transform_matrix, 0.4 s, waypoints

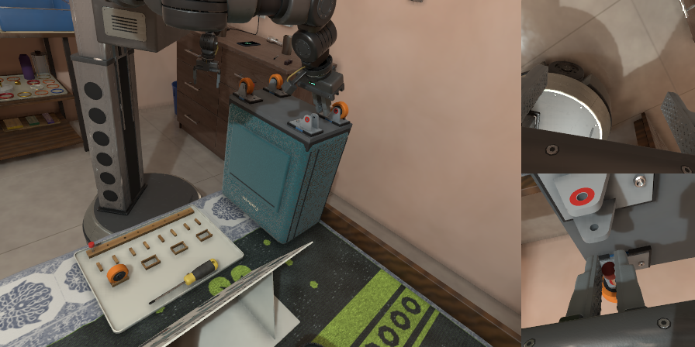R 615 -282 935, 36 38 -85, -74 67 -1, 13. L 130 525 673, 0 -1 -100, 100 4 0, 110. Base. Camera 462 -1063 1217, 2 83 -55, 99 7 15
right matrix: -0.566 -0.742 0.359 0.615 -0.635 0.670 0.385 -0.282 -0.526 -0.010 -0.850 0.935; gripper: 0.013
left matrix: -0.044 0.999 -0.004 0.130 0.999 0.044 -0.006 0.525 -0.006 -0.004 -1.000 0.673; gripper: 0.110
base: 0.000 0.000 0.000

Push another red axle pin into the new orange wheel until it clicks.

right matrix: -0.566 -0.740 0.363 0.623 -0.632 0.673 0.384 -0.277 -0.529 -0.012 -0.849 0.920; gripper: 0.000
left matrix: -0.044 0.999 -0.003 0.130 0.999 0.044 -0.007 0.526 -0.007 -0.004 -1.000 0.673
